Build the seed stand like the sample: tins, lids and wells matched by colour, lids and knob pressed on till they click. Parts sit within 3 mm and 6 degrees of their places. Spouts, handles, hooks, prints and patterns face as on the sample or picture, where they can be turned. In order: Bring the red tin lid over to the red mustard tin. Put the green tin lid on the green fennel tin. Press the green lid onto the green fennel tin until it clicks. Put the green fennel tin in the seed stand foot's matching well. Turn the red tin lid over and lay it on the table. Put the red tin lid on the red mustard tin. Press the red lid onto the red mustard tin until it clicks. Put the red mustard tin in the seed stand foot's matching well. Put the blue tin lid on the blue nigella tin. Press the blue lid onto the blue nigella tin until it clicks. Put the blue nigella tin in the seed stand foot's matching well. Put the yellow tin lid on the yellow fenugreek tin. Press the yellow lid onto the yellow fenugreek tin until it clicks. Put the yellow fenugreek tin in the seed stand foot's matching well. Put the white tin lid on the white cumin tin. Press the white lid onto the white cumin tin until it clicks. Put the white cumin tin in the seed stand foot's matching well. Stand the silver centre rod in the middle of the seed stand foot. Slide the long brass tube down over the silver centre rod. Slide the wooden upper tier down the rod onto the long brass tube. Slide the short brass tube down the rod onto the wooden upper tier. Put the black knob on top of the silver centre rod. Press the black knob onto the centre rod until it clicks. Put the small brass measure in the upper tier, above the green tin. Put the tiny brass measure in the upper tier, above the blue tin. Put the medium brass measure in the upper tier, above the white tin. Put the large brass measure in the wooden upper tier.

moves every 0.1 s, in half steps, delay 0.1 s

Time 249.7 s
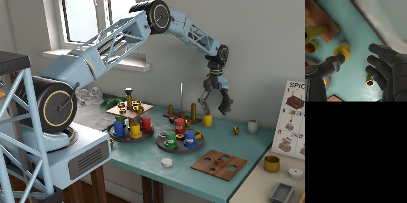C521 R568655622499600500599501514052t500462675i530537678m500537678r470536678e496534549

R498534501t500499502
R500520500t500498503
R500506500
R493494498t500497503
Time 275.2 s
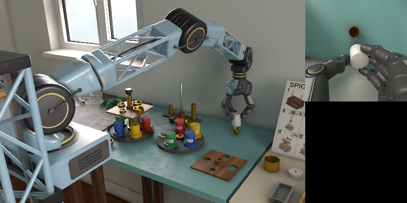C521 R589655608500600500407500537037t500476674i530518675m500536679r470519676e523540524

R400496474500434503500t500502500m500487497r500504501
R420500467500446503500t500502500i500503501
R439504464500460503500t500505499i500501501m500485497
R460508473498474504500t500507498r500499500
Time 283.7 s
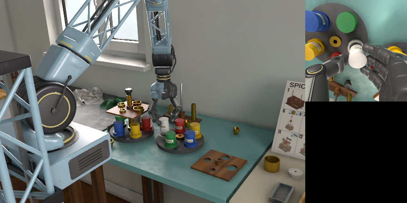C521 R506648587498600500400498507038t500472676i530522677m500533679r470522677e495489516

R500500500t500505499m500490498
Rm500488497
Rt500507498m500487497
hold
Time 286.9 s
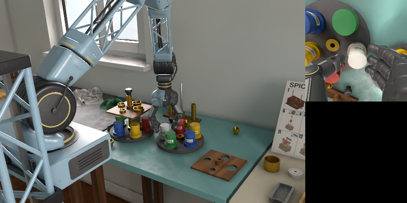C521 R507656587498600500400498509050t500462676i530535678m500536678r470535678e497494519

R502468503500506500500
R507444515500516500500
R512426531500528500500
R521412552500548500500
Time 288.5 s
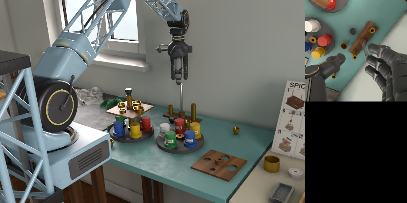C521 R527616638500600500519500598049t500462676i530535678m500535678r470535678e479503543

R512516521502522499500
R502510509502508499500
R501506502
hold
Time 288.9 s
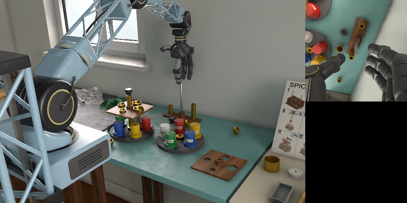C521 R530619644500600500538500593049t500462676i530535678m500535678r470535678e479511548

hold
R500512500t500502500i500498500m500499500r500498500
R502528499t500506500i500495500m500495500r500495500
R500546497t500509500i500491500m500492500r500491500
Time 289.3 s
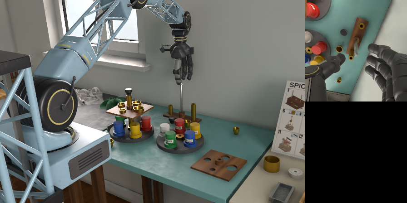C521 R530620644500600500538500593049t500462676i530535678m500535678r470535678e479511548

R499554498t500511500i500489500m500489500r500489500
R499560498t500508500i500494500m500493500r500493500
R499564498t500504499i500498500m500498500r500499500
R499566498t500501500i500499500m500499500r500499500
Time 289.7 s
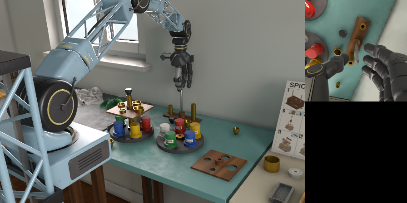C521 R530630644500600500538500593030t500472676i530525678m500526678r470525678e480515550

R499566498t500504500i500496500m500496500r500496500
R500556500t500502500i500499500m500499500r500499500
R502540499t500506498i500497499m500498499r500498499
R500520500t500502500i500498500m500498500r500498500
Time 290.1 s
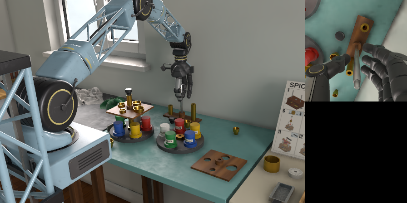C521 R530644644500600500538500593024t500475676i530523678m500523678r470523678e482522553

Rt500502500i500499500m500499500r500499500
R500500500t500504499i500498500m500498500r500497500
Rt500500501i500499500m500499500r500499500
Rt500501500
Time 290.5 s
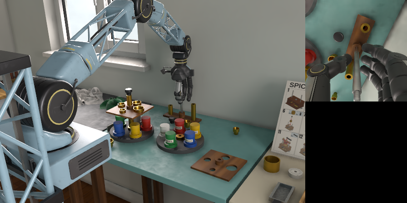C521 R530646644500600500538500593020t500479675i530521678m500522678r470521678e482523553

Rt500498501m500499500
Rt500504500m500495499
hold
Rt500504500m500495499
Rt500505500m500496499
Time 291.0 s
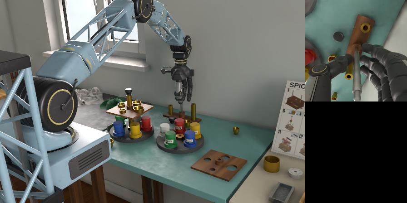C521 R530646644500600500538500593013t500481676i530521678m500518677r470521678e482523553

Rt500505500m500496499
Rt500505499m500496499
Rt500505499m500496499
Rt500506499
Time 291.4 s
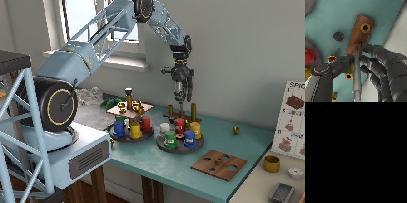C521 R530646644500600500538500593008t500484676i530521678m500516677r470521678e482523553

Rt500505500
hold
Rt500506499
Rt500508497
hold
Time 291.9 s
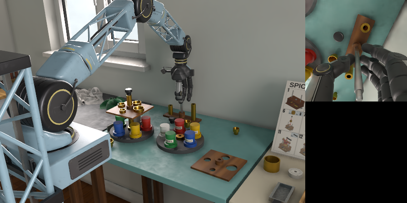C521 R530646644500600500538500593007t500486677i530521678m500517677r470521678e482523553

R500494500
R499482498
R500468500
R500456500
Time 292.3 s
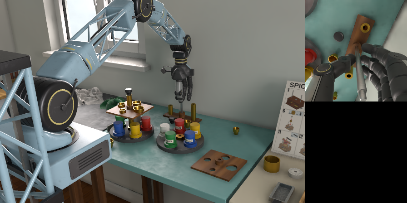C521 R530645644500600500538500593007t500488676i530521678m500519678r470521678e482522553

R500452497
R498454491502502499500
R495456471
R491456443503502498500
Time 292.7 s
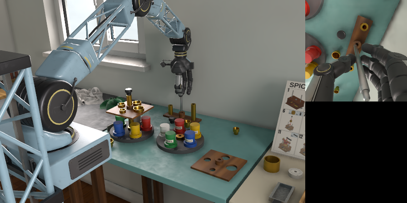C521 R530636643500600501538499592007t500488676i530520678m500519678r470521678e481516551

R489456415504502499500
R485456394504504499500
R482464381504506499500
R482472377
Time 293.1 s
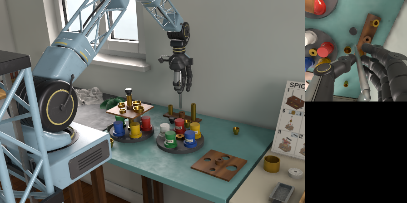C521 R527627628502600504540496592007t500488676i530520678m500519678r470521678e478498539

R480482375502504499500
R482494374502506499500
R482508381503506500500
R484524393503504500500
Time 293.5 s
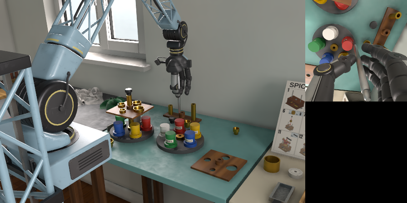C521 R523624602504600507543492590007t500488676i530520678m500519678r470521678e473480523

R487542413502504499500
R492556438502502499500
R494554464
R498546481
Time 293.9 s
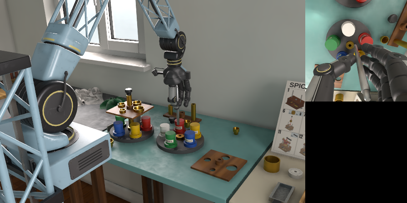C521 R520633583505599509545489589007t500488676i530520678m500519678r470521678e475476516

R498528494
hold
R500502500500502500500
hold
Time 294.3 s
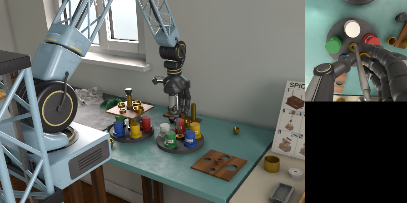C521 R520638581505599509545490589007t500488676i530520678m500519678r470521678e476478517

hold
R505500496
R508500491
R508502488
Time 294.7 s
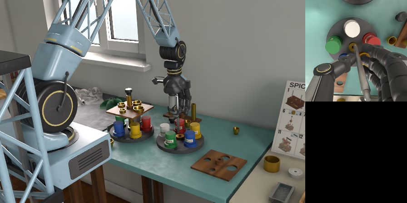C521 R521638581505599509546490588007t500488676i530520678m500519678r470521678e476478517

R507502489
R505504493
R503504498
hold
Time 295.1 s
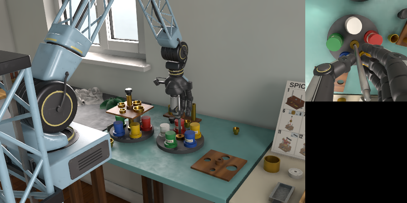C521 R522639579505599509546490588007t500488676i530520678m500519678r470521678e477478516

hold
hold
R502500499
R500502500
R500504500
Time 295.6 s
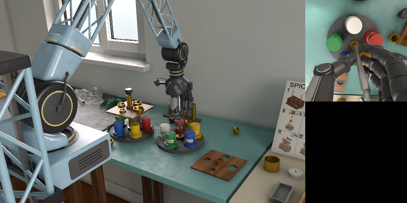C521 R522639579505599509546490588007t500488676i530520678m500519678r470521678e478478517

R500506500
R500512500
R499516498
R499512498
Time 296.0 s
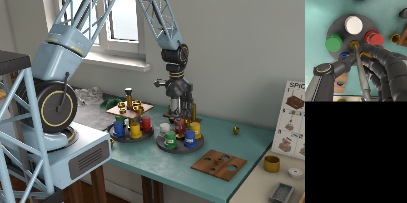C521 R522641579505599509546490588007t500488676i530520678m500519678r470521678e478479517

hold
R500500500
hold
R500502500t500501499m500495498
R500508500m500498500
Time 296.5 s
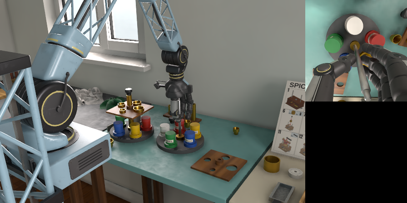C521 R522642579505599509546490588007t500488676i530520678m500519678r470521678e479480518

R500512500t500499500m500501500
R500510500i500501500r500501500
Rt500499500i500502500m500501500r500502500
Rm500501500
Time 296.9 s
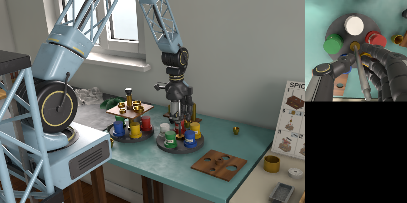C521 R522644579505599509546490588010t500487676i530520678m500520678r470521678e479481519

R500498500t500497500i500504500m500503500r500504500
R500496500t500491500i500507500m500507500r500507500
R503494500t500485500i500510500m500509500r500510500
R511490501t500484500i500511500m500511500r500512500
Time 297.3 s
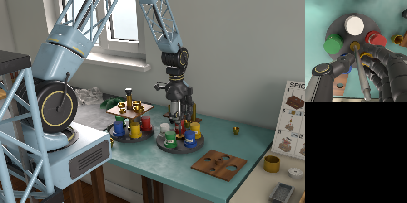C521 R522644579505599509546490588015t500484676i530524678m500523678r470525678e479481519

R524484504t500484500i500512500m500512500r500512500
R551482506i500508500m500508500r500508500
R581484512i500503500m500503500r500503500
R607488522498500501500m500499500r500499500
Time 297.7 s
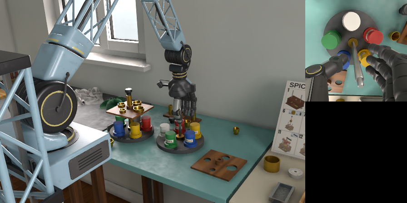C521 R527641580505599509546490588045t500467676i530537678m500536678r470538678e481481517

R617492532i500498500m500498500r500498500
R611496547496500501500i500497500m500498500r500497500
R597498561496500501500i500497500m500498500r500497500
R571500574496500501500i500497500r500497500
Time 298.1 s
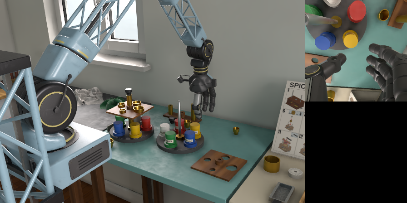C521 R550639586504600507546492588047t500464676i530537678m500535678r470537678e492490519

R545502582496500501500
R513504597496500501500
R486506608496500501500
R460508613
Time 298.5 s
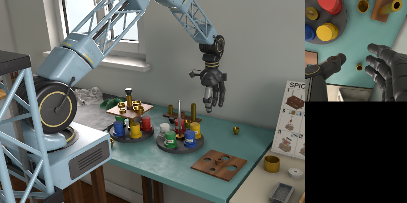C521 R560640606501600503546497589046t500464676i530534678m500533678r470534678e496507533

R444508610497500500500
R437510598497500500500
R441514583498500501500
R457514555
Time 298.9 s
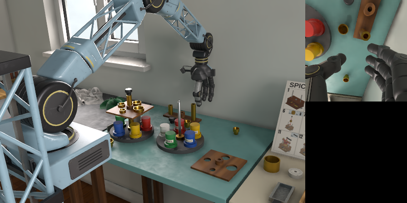C521 R550641625501600500546499589046t500464676i530534678m500533678r470534678e492515543

R474512531500500500500
R490508513
hold
hold
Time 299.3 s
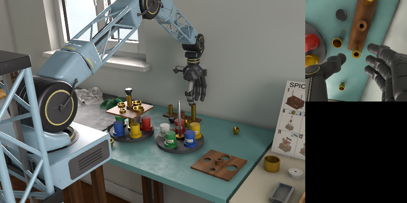C521 R544644633500600500546500589046t500464676i530534678m500533678r470534678e488520548

hold
hold
hold
hold
R499516498t500502500i500498500m500498500r500499500
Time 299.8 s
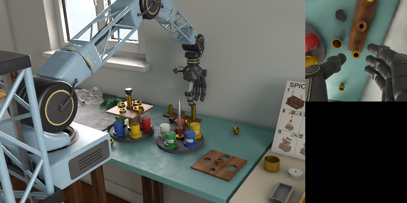C521 R544644633500600500546500589046t500464676i530534678m500533678r470534678e488520548

R497532500t500506500i500495500m500494500r500495500
R497540500t500509500i500492500m500491500r500492500
R500532500t500512500i500489500m500489500r500489500
R500520500t500512500i500488500m500488500r500488500
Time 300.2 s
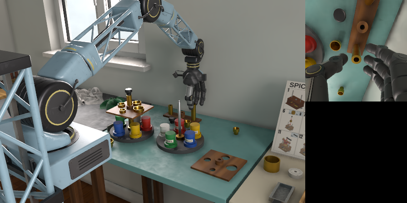C521 R543650633500600500546500589034t500470676i530528678m500527678r470529678e489523549

R500512500t500506500i500494500m500494500r500490500
R500506500t500506500i500495500m500495500r500495500
Rt500506498i500498499m500496499r500498499
Rt500517493i500492497m500490496r500494497
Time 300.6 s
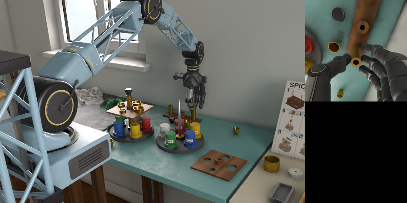C521 R544652633500600500546500589019t500478676i530520678m500520679r470518678e489524549

R500500500t500525488i500488495m500485494r500490495
R500490500t500520491i500491497m500486495r500492497
R500476500t500515494m500482494r500496499
R500460500t500509497i500500501m500481495
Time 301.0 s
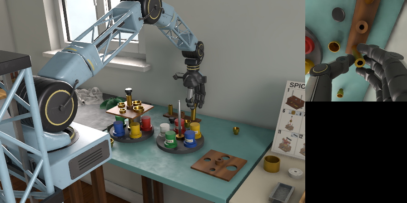C521 R544651633500600500546500589016t500486673i530509674m500525680r470510674e489524549

R499452498t500507498m500483495r500501501
R500448500t500506498i500502501m500484495r500502501
R499446496t500504498i500503501m500486495r500503501
R495436484t500502499i500504501m500487496r500504502
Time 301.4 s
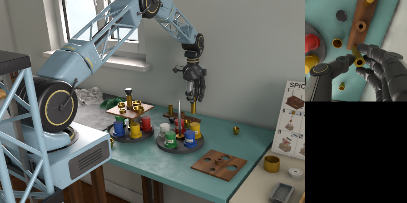C521 R543642633501600500546500589017t500484674i530510675m500524680r470511675e488519547

R490424467t500501500i500504502m500488497r500504502
R482416442m500488496
R476414422t500504499m500487496
R474416409i500501500m500490497
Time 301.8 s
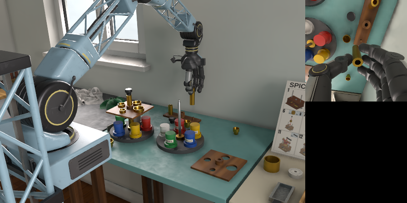C521 R541627625501600500546499589018t500481676i530514677m500522679r470515677e485506541

R470420404t500504499m500491497r500501500
R467428401t500503499i500501500m500492497r500502500
R468434398t500502499
R467440394i500501500
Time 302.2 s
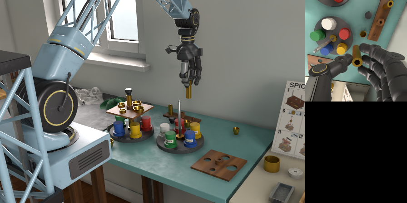C521 R535611605501600501546499589018t500480676i530515677m500522679r470516677e478485525

R468446395t500504498m500491497
R470460404t500507498i500499500m500490497r500499500
R474474419t500509497m500489497r500498500
R482492445t500510496i500497499m500489496r500497499
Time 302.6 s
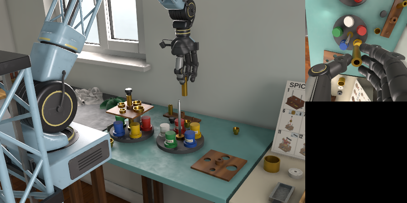C521 R528601584501600501546499589018t500480676i530515677m500521679r470517677e470469509

R491502469t500509497i500498499m500488496
R497506487m500489497
Rt500507498
Rt500506498i500501500m500488496
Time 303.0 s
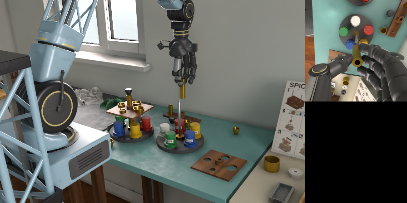C521 R526601579501600500546500589017t500481676i530513676m500522679r470514676e467466504

Rm500489496r500501500
R498500501t500504499i500501501r500501501
R491500502502500499500i500501501m500490497
R484500502506500498500m500489497
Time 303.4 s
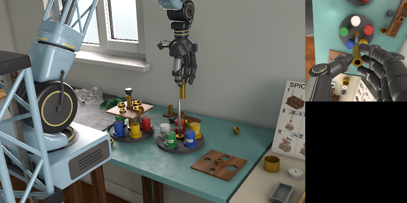C521 R526601579500600500546500589017t500481676i530514677m500521679r470515677e467466504

R481502505508500497500m500490496
R481504505508500497500t500504499i500501500m500491497r500501500
R488506504t500503499m500492497
R494504502m500493498r500502501
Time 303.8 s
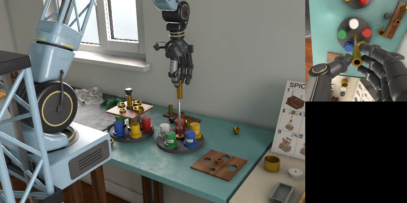C521 R522602580503600505546495589018t500480676i530515677m500521679r470516677e465464502

R499506498t500502499i500501501
R500508500t500503499
R500514500
R500518500
